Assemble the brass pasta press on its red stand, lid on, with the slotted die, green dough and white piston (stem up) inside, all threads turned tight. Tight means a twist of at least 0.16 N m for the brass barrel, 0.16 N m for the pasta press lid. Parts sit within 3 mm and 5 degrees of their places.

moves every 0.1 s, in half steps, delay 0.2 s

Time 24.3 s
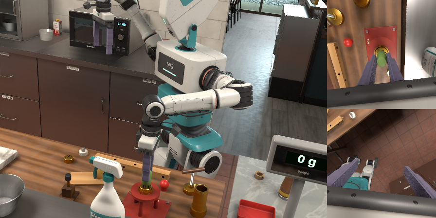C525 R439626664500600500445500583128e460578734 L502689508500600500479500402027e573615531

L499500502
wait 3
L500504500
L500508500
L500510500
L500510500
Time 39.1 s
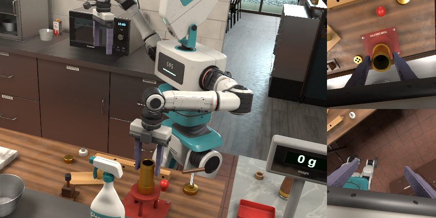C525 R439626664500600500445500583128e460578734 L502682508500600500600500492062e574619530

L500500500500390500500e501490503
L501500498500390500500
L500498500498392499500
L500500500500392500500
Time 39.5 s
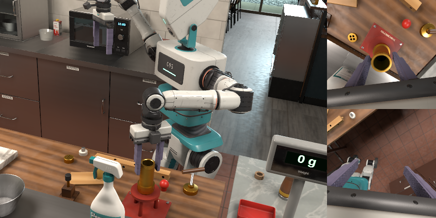C525 R439626664500600500445500583128e460578734 L502682508500600500573500568062e574618530

L500500500500392500500
L500500500500398500460
L500500500500436500460
L500500500500478500460
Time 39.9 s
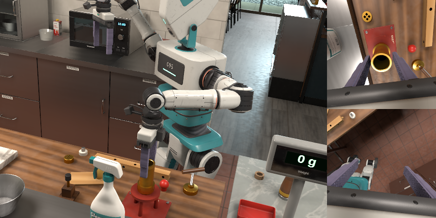C525 R439626664500600500445500583128e460578734 L502682508500600499511501599062e574617530

hold
hold
L500500500500500500460
L500500500500500500490
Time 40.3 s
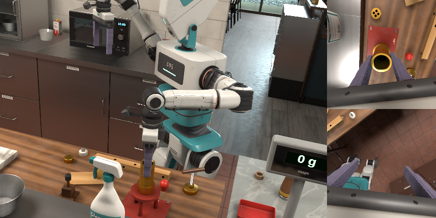C525 R439626664500600500445500583128e460578734 L502682508500600500501500600049e574617530

L500500500500500500490
L500500500500500500490
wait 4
L498502499
Le497492501
hold
hold
hold
L498502499500546500500
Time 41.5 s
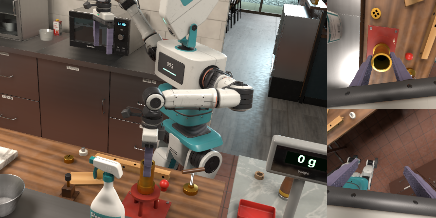C525 R440626664500600500445500583128e460578734 L502682508500600500501500600049e574616530

L498502499500592500500
L498502499500608500500
L498502499500610500500
L498502499500610500500
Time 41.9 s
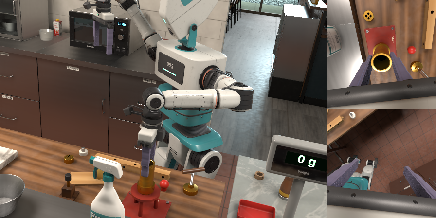C525 R440626664500600500445500583128e460578734 L502682508500600500553500585049e574618530

L498502499500610500500e500502500
L498502499500610500500
L498502499500608500500
L498502499500608500500
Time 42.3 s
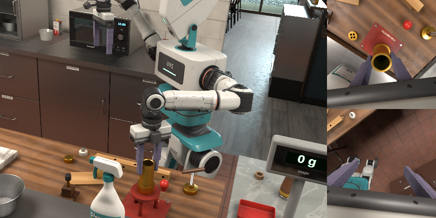C525 R439626664500600500445500583128e460578734 L502682508500600500596500528049e574619530

L498502499500610500500e500500500
L498502499500610500500
L498502499500608500500
L498502499500608500500
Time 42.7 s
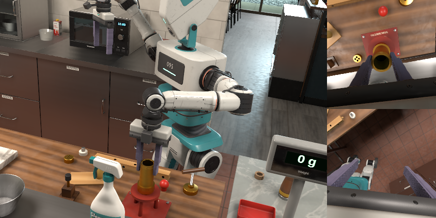C525 R440626664500600500445500583128e460578734 L502682508500600500585500448049e574619530

L498502499500608500500
L498502499500608500500e502502501
L498502499500608500500
L498502499500610500500
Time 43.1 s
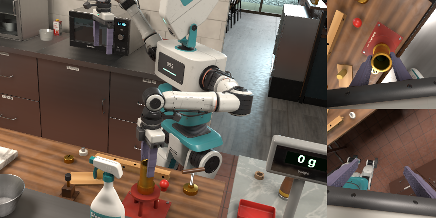C525 R440626664500600500445500583128e460578734 L502683508500600500520500402049e574620529

L498502499500610500500
L498502499500608500500e502498501
L498502499500608500500
L498502499500608500500
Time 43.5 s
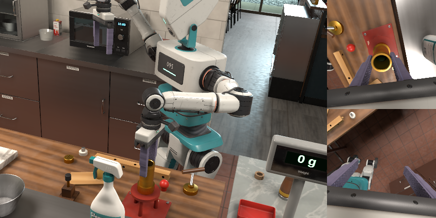C525 R440626664500600500445500583128e460578734 L502683508500600500433500426049e574621529

L498502499500608500500
L498502499500608500500
L498502499500610500500e502500501
L498502499500610500500
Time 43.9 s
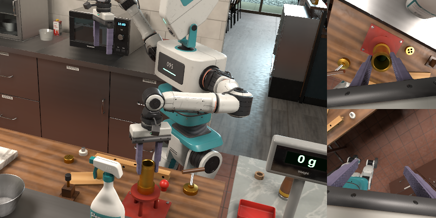C525 R440626664500600500445500583128e460578734 L502683508500600500401500489049e574622529

L498502499500608500500
L498502499500608500500
L498502499500602500513
L498502499500564500500
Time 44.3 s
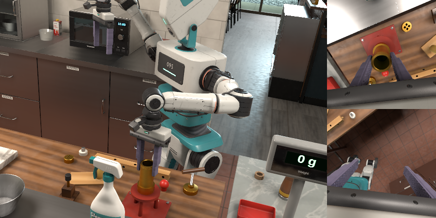C525 R440626664500600500445500583128e460578734 L502683508500600500424500566049e574623529

L498502499500514500500
L498502499500458500500e504494502
L500502500500412500500
L500500500500394500500
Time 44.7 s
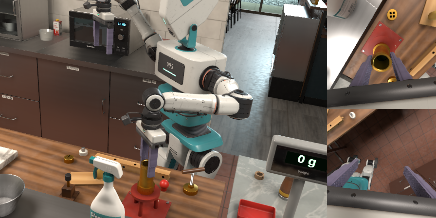C525 R439626664500600500445500583128e460578734 L502683508500600500449500586062e574623529

L501498498500392500500
L501498498500392500500e504494502
L500500500500392500500
L499500502500392500500
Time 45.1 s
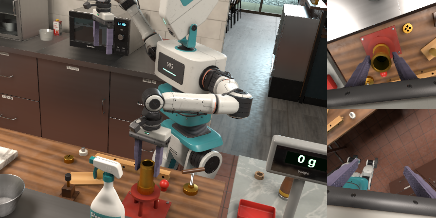C525 R439626664500600500445500583128e460578734 L502683508500600500401500515062e574622529

L500502500500390500500
L500500500499390502500e502494501
L500500500499392502500
L502500501500392500500
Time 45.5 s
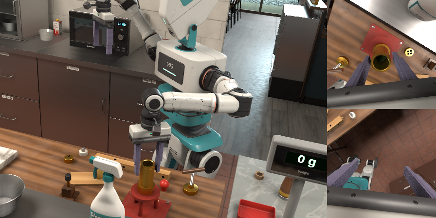C525 R439626664500600500445500583128e460578734 L502683508500600500423500437062e574621529

L500500500502392501500
L500500500500392500500
L500500500500392500500e504494502
L499500502500392500500
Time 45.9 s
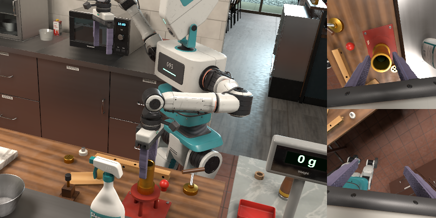C525 R439626664500600500445500583128e460578734 L502683508500600500494500400062e574621529

L500500500500392500500
L500500500500392500500e504496502
L500500500500390500500
L500500500500392500500
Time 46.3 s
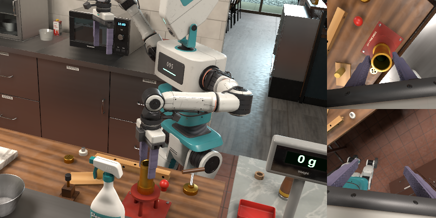C525 R439626664500600500445500583128e460578734 L502683508500600500569500428062e574620529

L500500500500392500500e499490502
L500500500500392500500
L500500500500392500500
L500500500500392500500
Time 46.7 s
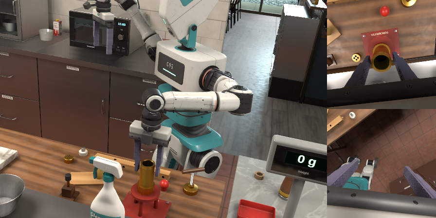C525 R439626664500600500445500583128e460578734 L502683508500600500600500492062e574619530

L500500500500392500500
L500500500500390500500
L500500500500390500500e499490502
L500500500500392500500
